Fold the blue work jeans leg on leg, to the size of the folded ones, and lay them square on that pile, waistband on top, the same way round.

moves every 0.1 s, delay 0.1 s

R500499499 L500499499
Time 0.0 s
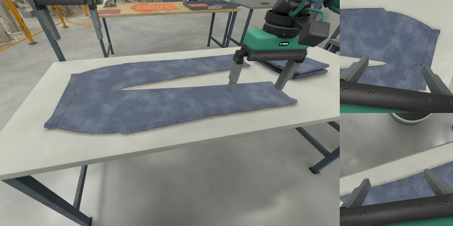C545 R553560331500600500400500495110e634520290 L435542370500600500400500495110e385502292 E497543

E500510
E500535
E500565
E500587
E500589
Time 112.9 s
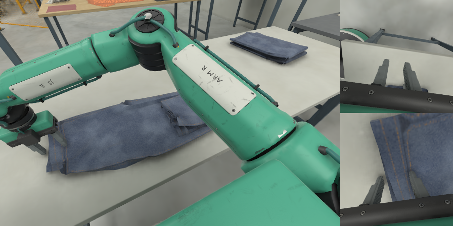C547 R408614320508600504589491544047e492537337 L373584282498600505457494590030e343548194 E474546

R504502501500500499500
R504502501500500499492
R504501501501500499500
R504501501501500499492
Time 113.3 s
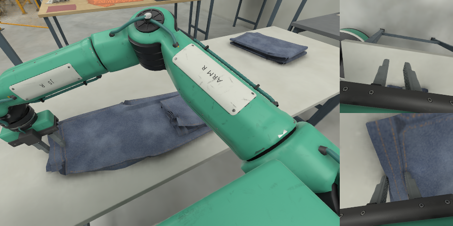C547 R409614320509599504589490544033e492537337 L373584282498600505457494590030e343548194 E474546

R505501501501500498500
R505502501501500497492
R505502502501500497500
R505501501502500497493
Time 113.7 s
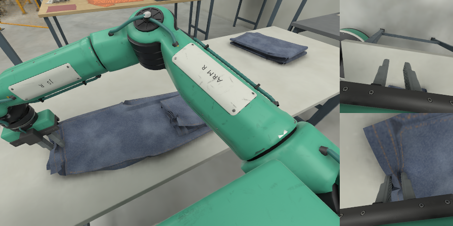C547 R411614321513599506589486543019e492536336 L373584282498600505457494590030e343548194 E474546

R506501502502500496500
R505502502503500494494
R505501502503500493500
R505501501503500494495
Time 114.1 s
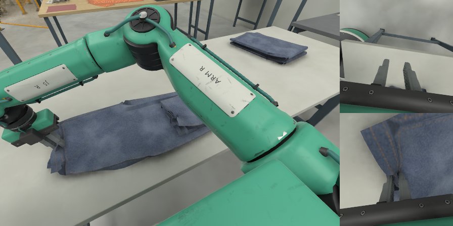C547 R412613322518598509588480543010e490536334 L373584282498600505457494590030e343548194 E474546

R504501500502500497495
hold
hold
R502502500
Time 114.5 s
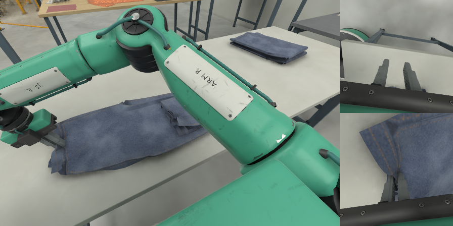C547 R413613322523596512587474542007e488536332 L373584282498600505457494590030e343548194 E474546

hold
R502501500
hold
hold
R502502499
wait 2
R503497500500499499500
R504491501500499498500
R505484501
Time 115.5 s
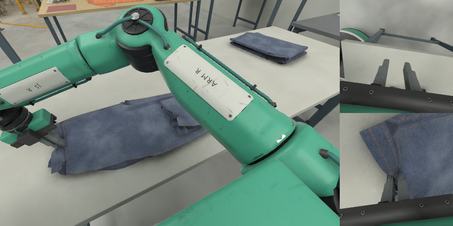C547 R413612322524596512586473543006e488535332 L373584282498600505457494590030e343548194 E474546

R506477502
R508471503
R510468504
R513467505
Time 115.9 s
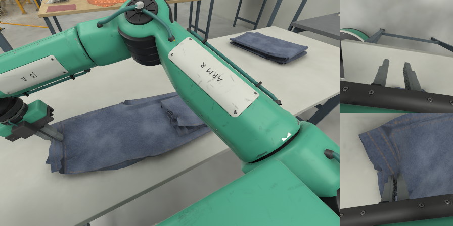C547 R415604323525596512586472543005e490531332 L373584282498600505457494590030e343548194 E474546

R514468506
R515469507499500501500
R516470507499500502500
R518471508499500502500
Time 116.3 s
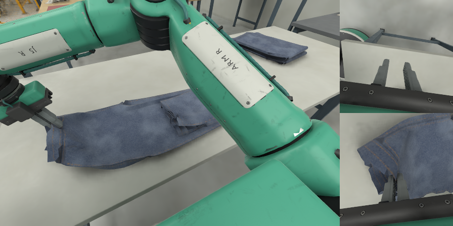C547 R421589325524596511586474543005e500522335 L373584282498600505457494590030e343548194 E474546

R519472508499500502500
R520473509498500503500
R521473510498500503500
R521475510498500503500
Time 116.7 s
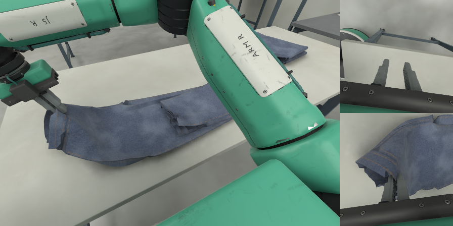C547 R427580329521597510587477543005e507517338 L373584282498600505457494590030e343548194 E474546

R522475510498500504500
R523477510498500504500
R523476511498500504500
R523478511498501504500
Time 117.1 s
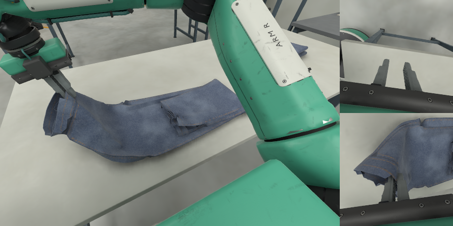C547 R436570333515599507588483544005e520513342 L373584282498600505457494590030e343548194 E474546

R524478511498500504500
R525479512498500504500
R526480512498500505500
R526481512497500505500
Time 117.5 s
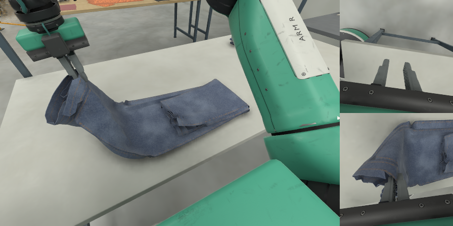C547 R446561337509599504589490544005e533511345 L373584282498600505457494590030e343548194 E474546

R526482512497500506500e533499505
R527483513497500506500
R527484513497500506500
R527484513497500506500
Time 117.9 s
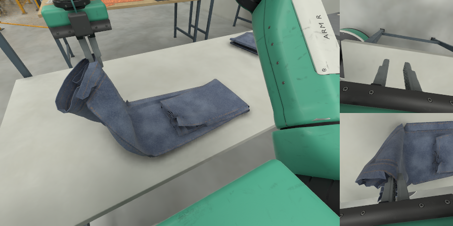C547 R456554343501600500589499545005e547511347 L373584282498600505457494590030e343548193 E474546

R527485513497500506500
R525488511497500506500
R522490510497500506500
R517492508498500504500
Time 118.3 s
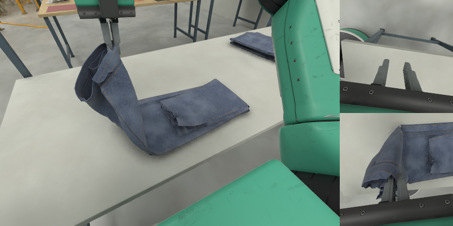C547 R466549348492600496589509545005e561513348 L373584282498600505457494590030e343548193 E474546

R513494506499500503500
hold
R503498500
hold
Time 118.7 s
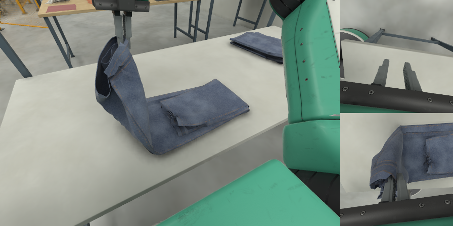C547 R472547350488599494589514544005e568515349 L373584282498600505457494590030e342548193 E474546

hold
hold
hold
hold
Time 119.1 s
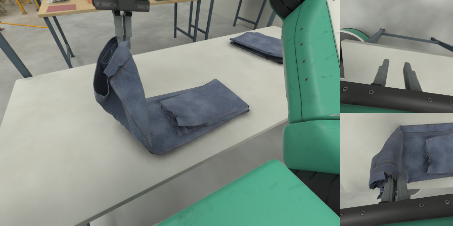C547 R472547350488599494589513544005e568515349 L373584282498600505457494590030e343548193 E474546

hold
hold
hold
hold
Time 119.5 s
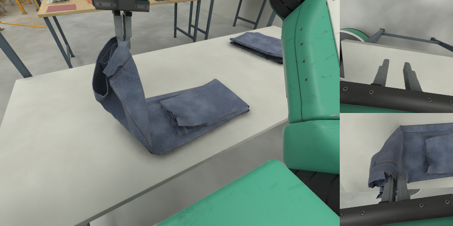C547 R472547350488599494589513544005e568515349 L373584282498600505457494590030e343548193 E474546

hold
hold
hold
hold
